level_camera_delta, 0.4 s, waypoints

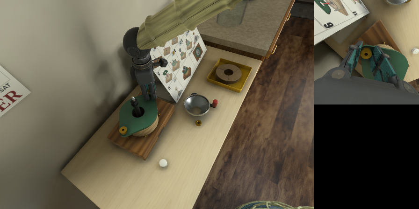R -92 534 438, 0 100 0, 6 0 -100, 33. Camera 675, -9 82 57, 99 12 0

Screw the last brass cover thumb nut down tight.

R501499501500489499501
